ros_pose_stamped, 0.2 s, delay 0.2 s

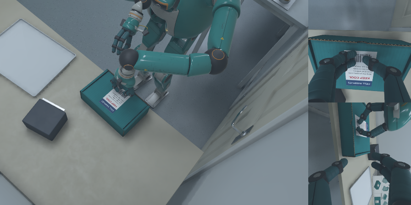R 450 64 987, 80 31 -50, 52 3 85, 52, tips 0 -35 145, 12 34 147, -12 34 146. L 545 189 936, 3 -3 -100, -8 100 -3, 13, tips 0 15 143, 12 -15 145, -12 -16 145. Base. Camera 951 535 1963, -41 -19 -89, -69 70 17
right_pose: {position: {x: 0.4503, y: 0.0639, z: 0.9869}, orientation: {x: 0.544, y: 0.675, z: 0.432, w: 0.247}}
right_gripper: {position: 0.0525}
right_thumb: {thumb_x: 0.0000, thumb_y: -0.0354, thumb_z: 0.1452}
right_index: {index_x: 0.0115, index_y: 0.0342, index_z: 0.1468}
right_middle: {middle_x: -0.0115, middle_y: 0.0342, middle_z: 0.1463}
left_pose: {position: {x: 0.5452, y: 0.1890, z: 0.9356}, orientation: {x: -0.038, y: 0.999, z: -0.014, w: 0.014}}
left_gripper: {position: 0.0126}
left_thumb: {thumb_x: 0.0000, thumb_y: 0.0145, thumb_z: 0.1430}
left_index: {index_x: 0.0115, index_y: -0.0146, index_z: 0.1453}
left_middle: {middle_x: -0.0115, middle_y: -0.0157, middle_z: 0.1452}
base: {forward: 0.0000, left: 0.0000, turn_left: 0.000}

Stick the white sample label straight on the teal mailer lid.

right_pose: {position: {x: 0.4507, y: 0.0643, z: 0.9866}, orientation: {x: 0.544, y: 0.675, z: 0.432, w: 0.247}}
right_gripper: {position: 0.0523}
right_thumb: {thumb_x: 0.0000, thumb_y: -0.0349, thumb_z: 0.1456}
right_index: {index_x: 0.0115, index_y: 0.0343, index_z: 0.1468}
right_middle: {middle_x: -0.0115, middle_y: 0.0344, middle_z: 0.1462}
left_pose: {position: {x: 0.5440, y: 0.1906, z: 0.9571}, orientation: {x: -0.038, y: 0.999, z: -0.013, w: 0.005}}
left_gripper: {position: 0.0587}
left_thumb: {thumb_x: 0.0000, thumb_y: 0.0420, thumb_z: 0.1459}
left_index: {index_x: 0.0115, index_y: -0.0387, index_z: 0.1474}
left_middle: {middle_x: -0.0115, middle_y: -0.0422, middle_z: 0.1472}
